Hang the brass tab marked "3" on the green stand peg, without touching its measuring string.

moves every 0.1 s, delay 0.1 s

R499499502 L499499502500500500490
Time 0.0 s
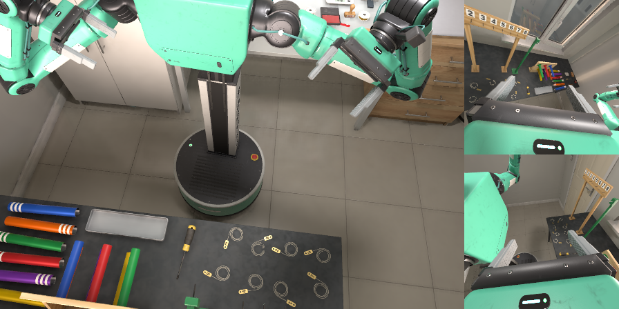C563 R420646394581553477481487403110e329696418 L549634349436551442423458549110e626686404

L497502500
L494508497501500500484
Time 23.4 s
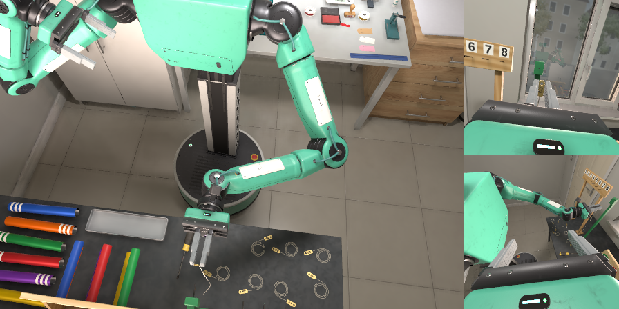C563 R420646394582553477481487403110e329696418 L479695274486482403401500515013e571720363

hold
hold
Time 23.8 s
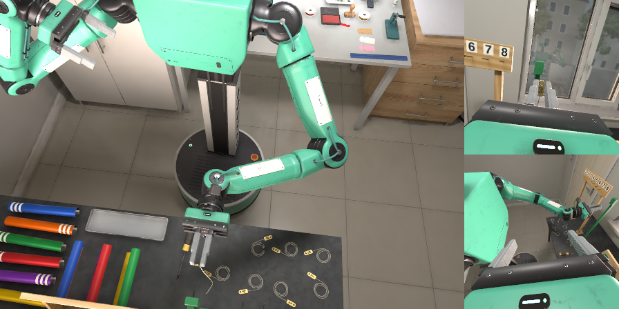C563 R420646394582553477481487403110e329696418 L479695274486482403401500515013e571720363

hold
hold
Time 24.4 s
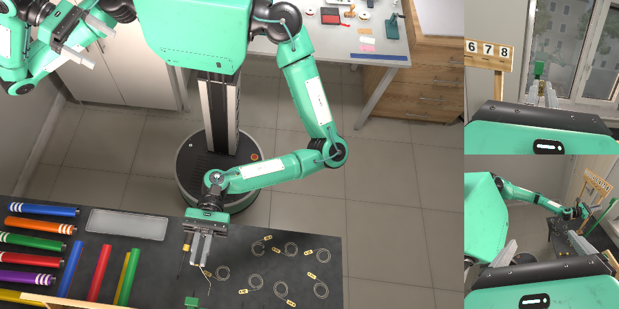C563 R420646394582553477481487403110e329696418 L479695274486482403401500515013e571720363

hold
L502495499
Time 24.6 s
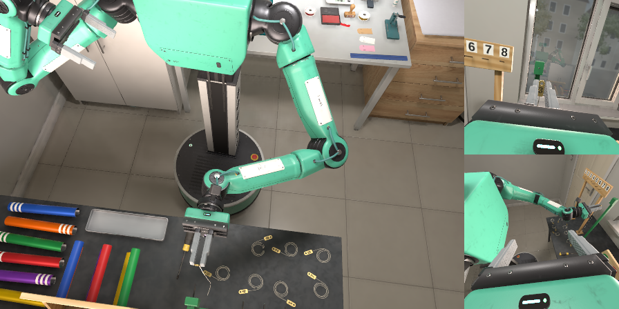C563 R420646394582553477481487403110e329696418 L479695274486482403401500515013e571720363

L503490496
L504485493
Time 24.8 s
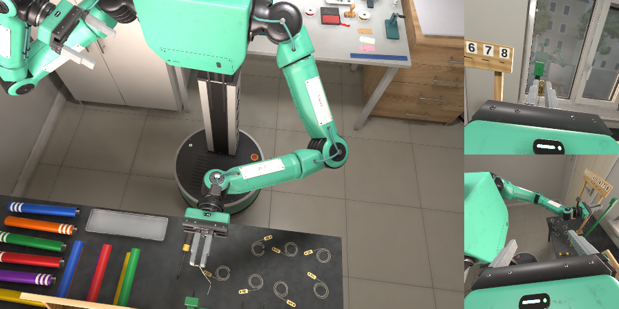C563 R420646394582553477481487403110e329696418 L479694273486482403401500515013e571720363

L504483490
L503486489
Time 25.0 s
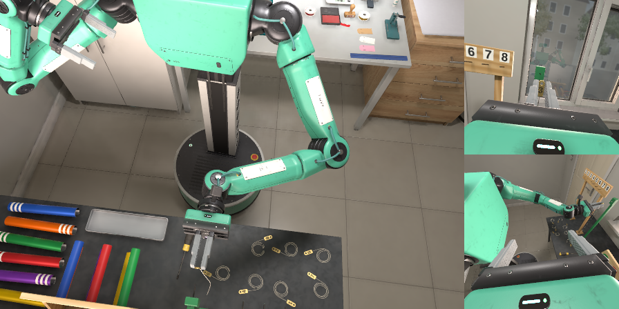C563 R420646394581553477481487403110e329696418 L480691271486482403401500515013e571718362

L502491490
L501495492
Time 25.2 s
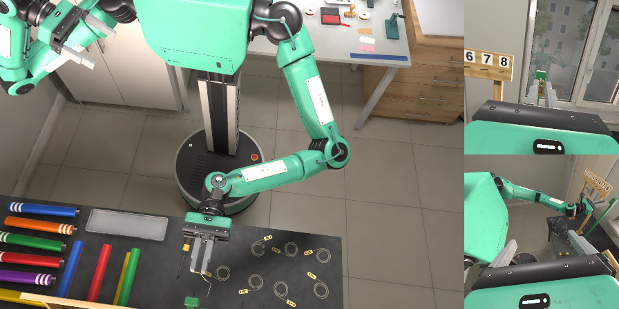C563 R420646394581553477481487403110e329696418 L480688269486482403401500515013e571716360

L500498494
L500500496
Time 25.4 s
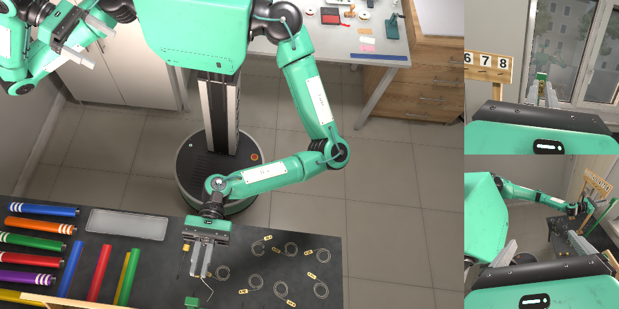C563 R420646394581553477481487403110e329696418 L480688267486482403401500515013e570716360

L501500498
L501499500
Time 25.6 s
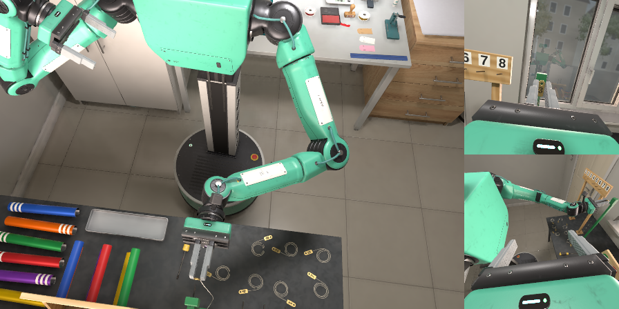C563 R420646394581553477481487403110e329696418 L480688266486482403401500515013e570716359

hold
hold
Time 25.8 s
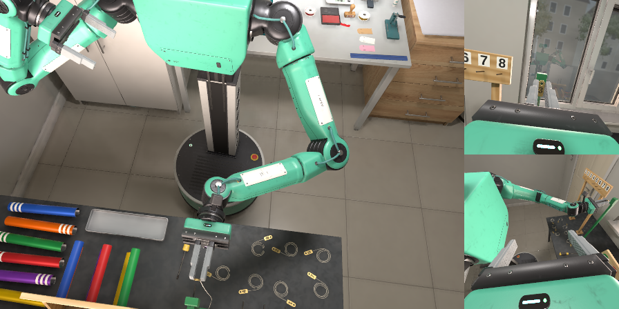C563 R420646394581553477481487403110e329695418 L480688265486482403401500515013e570715359

hold
hold
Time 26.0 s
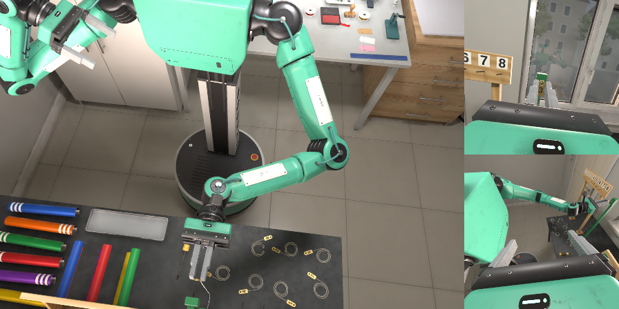C563 R420646394581553477481487403110e329695418 L480688265486482403401500515013e570715359

hold
hold
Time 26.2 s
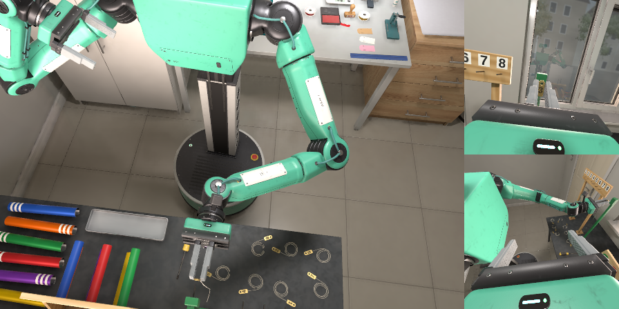C563 R420646394581553477481487403110e329695418 L480688265486482403401500515013e570715359

hold
hold
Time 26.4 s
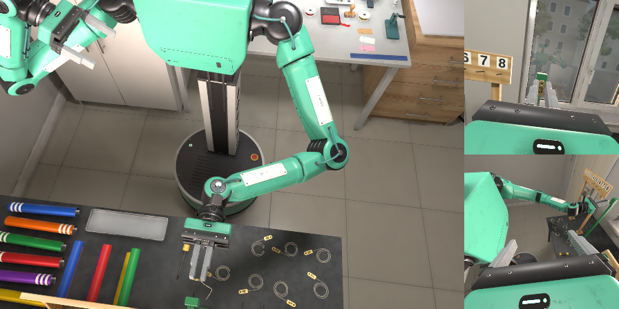C563 R420646394581553477481487403110e329695418 L480688265486482403401500515013e570715359

hold
hold
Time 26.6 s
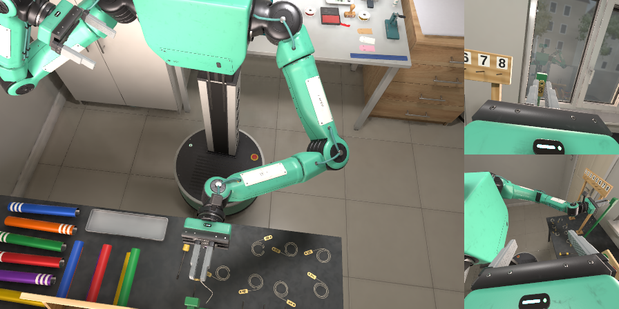C563 R420646394581553477481487403110e329695418 L480688266486482403401500515013e570715359

hold
hold
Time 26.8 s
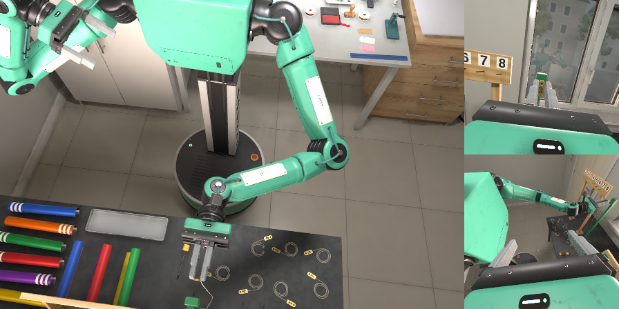C563 R420646394581553477481487403110e329696418 L480688266486482403401500515013e570715359

L500499500
L500499499
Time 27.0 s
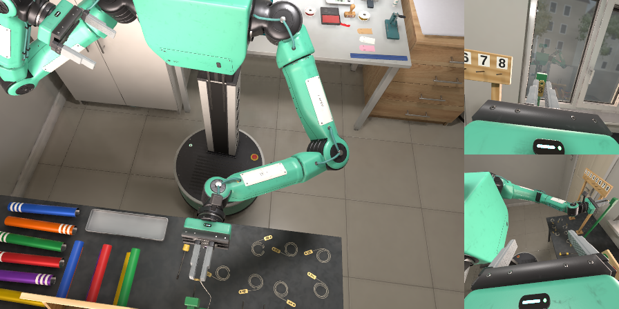C563 R420646394581553477481487403110e329696418 L480688265486482403401500515013e570715359

L500499498
L500500497
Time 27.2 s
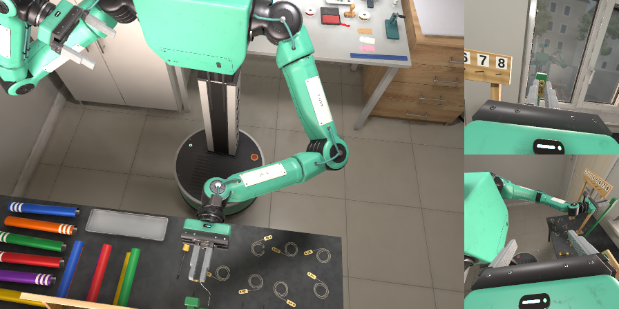C563 R420646394581553477481487403110e329696418 L480688265486482403401500515013e569715359

L499500496
L499500496
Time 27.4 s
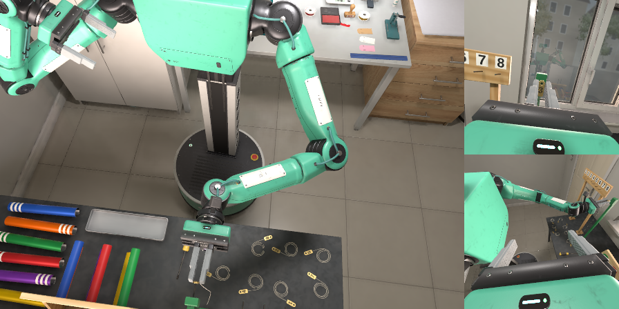C563 R420646394581553477481487403110e329696418 L480688264486482403401500514013e569715359

L500500496
L500500495
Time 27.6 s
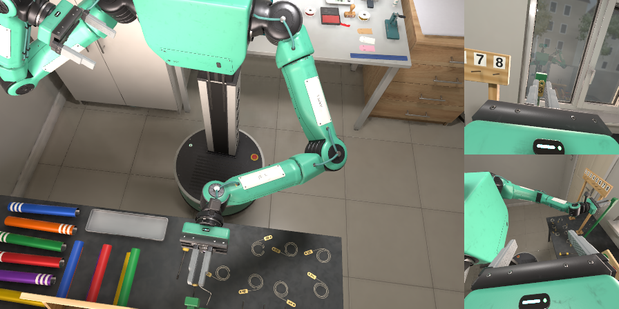C563 R420646394581553477481487403110e329695418 L479689263486482403401500515013e568715358

L500500494
L500501494
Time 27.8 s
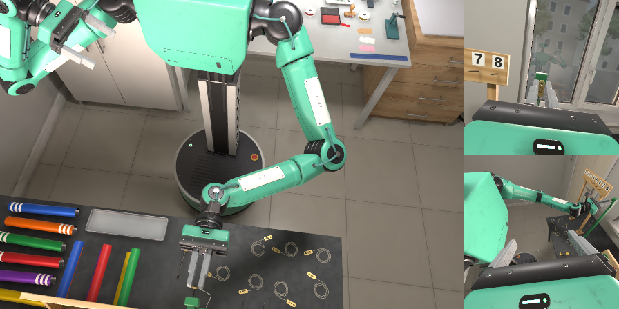C563 R420646394581553477481487403110e329695418 L479689261486482403401500515013e567715358

L501501495
L501500497
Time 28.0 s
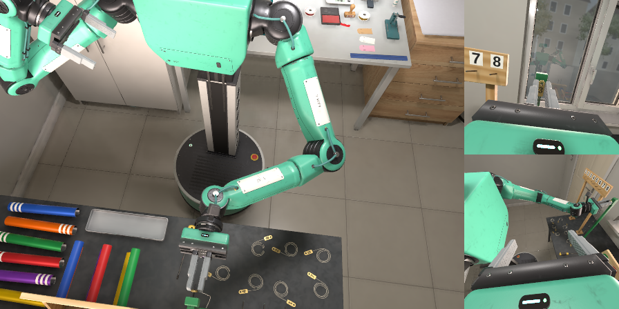C563 R420646394581553477481487403110e329695418 L479689259486482403401500514013e567715358

hold
hold
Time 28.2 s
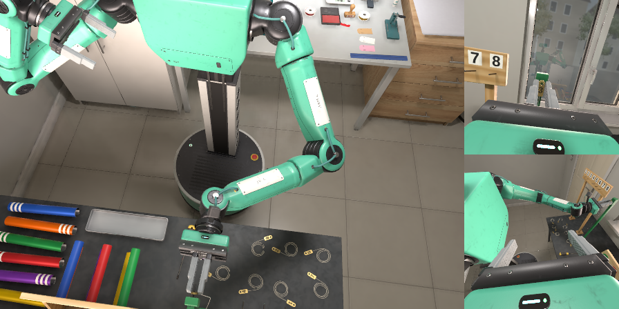C563 R420646394581553477481487403110e329695418 L479689259486482403401500515013e566715357

hold
hold
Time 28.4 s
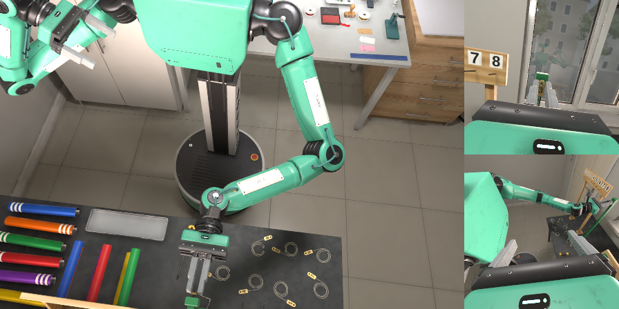C563 R420646394581553477481487403110e329695418 L479689259486482403401500515013e566715357

hold
hold
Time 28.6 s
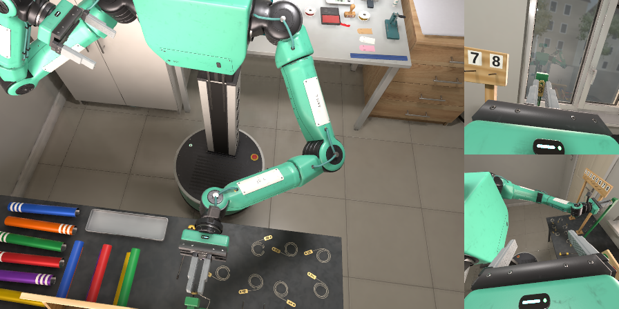C563 R420646394581553477481487403110e329695418 L479689259486482403401500515013e566715357

L501499501500500500526
hold
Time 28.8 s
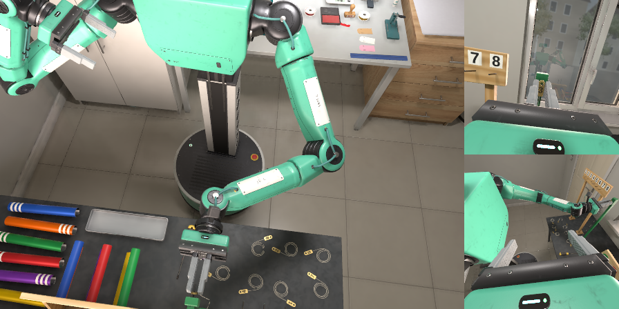C563 R420646394581553477481487403110e329695418 L479689259486482403401500515014e566715357

hold
hold
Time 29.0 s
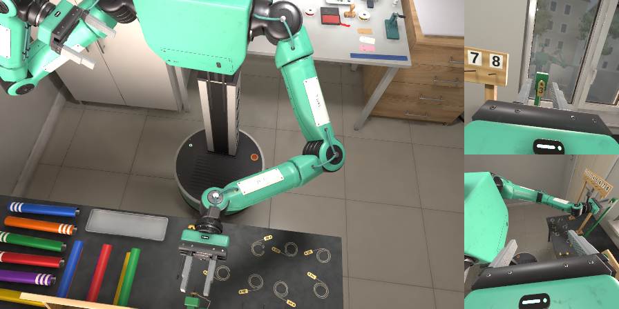C563 R420646394581553477481487403110e329695418 L479689259486482403401500515039e566715357

L501499503500500500515
L502499509e503498500
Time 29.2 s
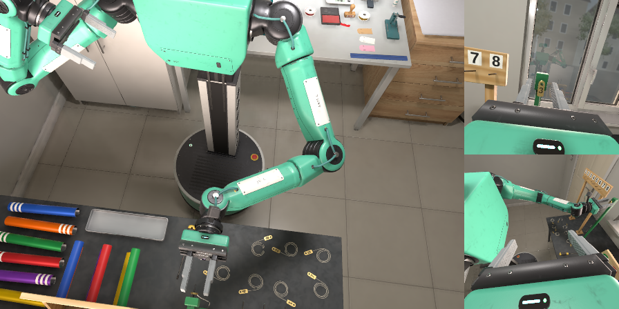C563 R420646394581553477481487403110e329695418 L479689259486482403401500515050e566715357

L503499518
L505498532
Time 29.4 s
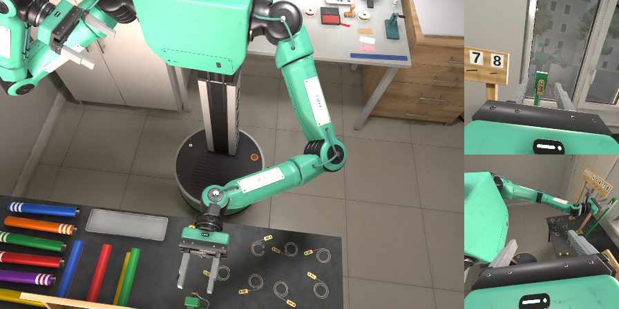C563 R420646394582553477481487403110e329695418 L479689261486482403401500515054e567715358

L506499545
L507499550
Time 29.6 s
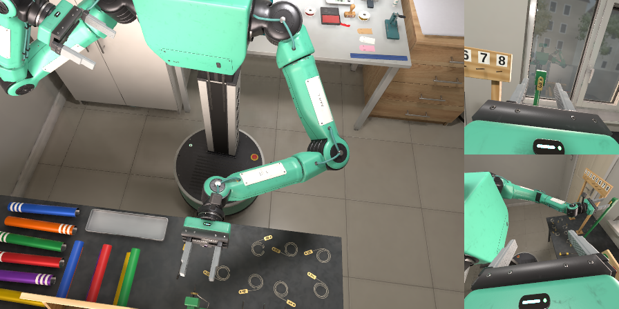C563 R420646394582553477481487403110e329696418 L480689269485482403401500515054e570716359

L507499548
L506499536
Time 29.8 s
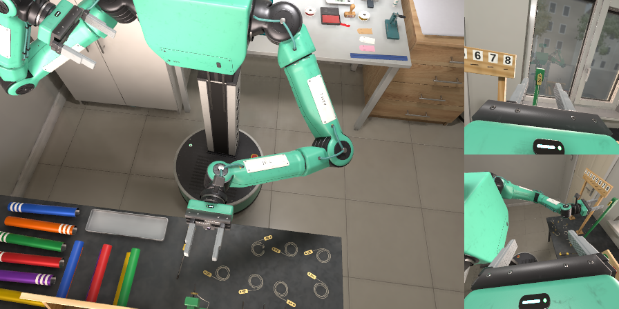C563 R420646394582553477481487403110e329696418 L482689280485482403401500515054e574718363

L503499523
L502499511
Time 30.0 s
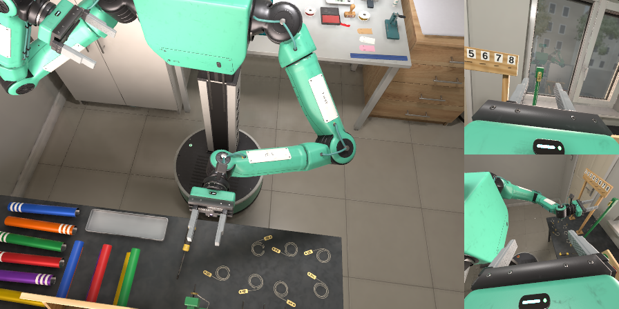C563 R420646394581553477481487403110e329696418 L482689287485482403401500515054e577719365

hold
hold
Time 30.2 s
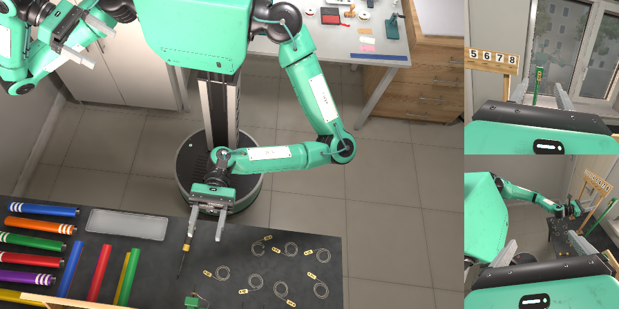C563 R420646394582553477481487403110e329696418 L483689288485482403401500515054e577719366

hold
hold
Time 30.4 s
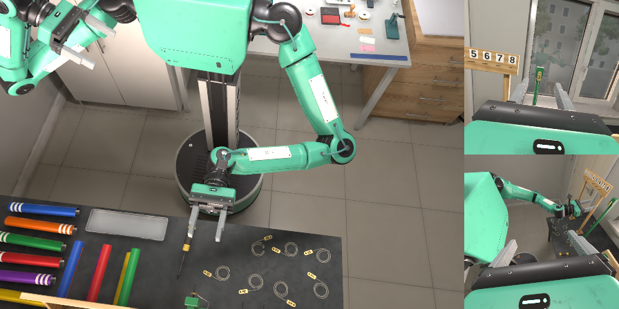C563 R420646394582553477481487403110e329696418 L483689288486482403401500515054e578719366

hold
hold
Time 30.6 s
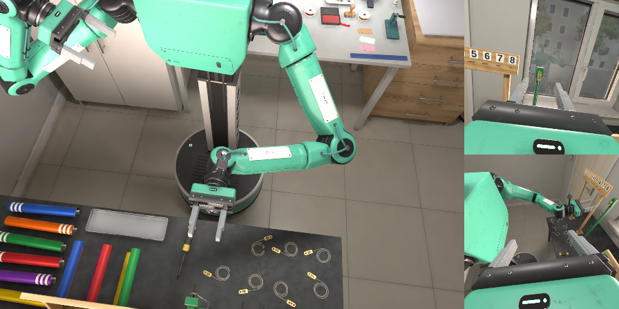C563 R420646394582553477481487403110e329696418 L483689288486482403401500515054e578719366

hold
hold
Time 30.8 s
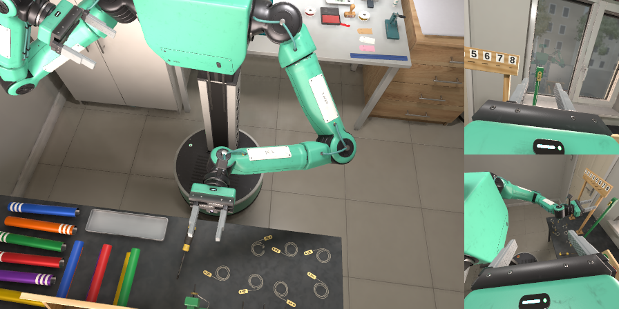C563 R420646394581553477481487403110e329696418 L483689288486482403401500515054e578719366

hold
hold
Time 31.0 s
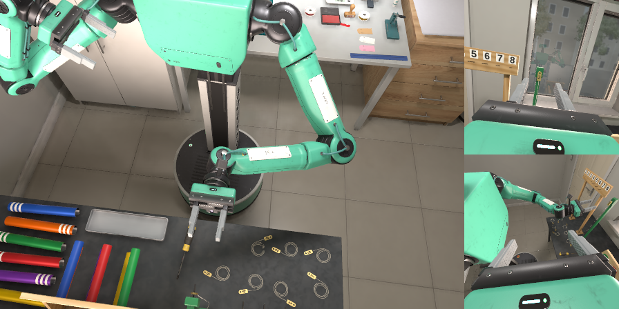C563 R420646394581553477481487403110e329696418 L483689288486482403401500515054e577719366

done
